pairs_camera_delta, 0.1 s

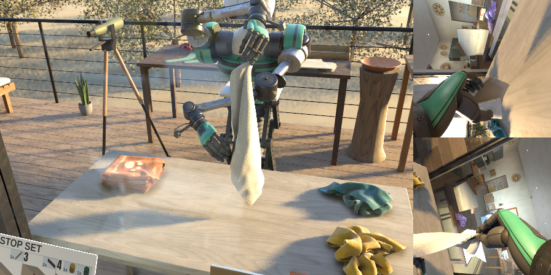R 142 -254 1289, -43 90 9, 27 22 -94, 0, tips 14 41 125, 22 53 127, 5 42 122, -12 47 122, -28 49 110. L 59 65 1499, 74 65 17, 6 -32 95, 59, tips 15 -10 124, 21 -84 125, 4 -84 125, -12 -85 122, -27 -87 109. Base. Camera 1733, -4 -89 -45

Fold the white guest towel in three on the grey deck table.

R: position x=+0 y=+0 z=+0 thumb thumb_x=+7 thumb_y=+41 thumb_z=-24 index index_x=-4 index_y=-27 index_z=-13 middle middle_x=+1 middle_y=-6 middle_z=-4 ring ring_x=+0 ring_y=+0 ring_z=+0 little little_x=+0 little_y=+1 little_z=+0 | L: position x=+14 y=+9 z=+6 rotation rx=+0.0 ry=+0.0 rz=-0.1 grip=+1 thumb thumb_x=+0 thumb_y=+0 thumb_z=+0 index index_x=+0 index_y=+0 index_z=+0 middle middle_x=+0 middle_y=+0 middle_z=+0 ring ring_x=+0 ring_y=+0 ring_z=+0 little little_x=+0 little_y=+1 little_z=+0 | base forward=+0 left=+0 turn_left=+0.0
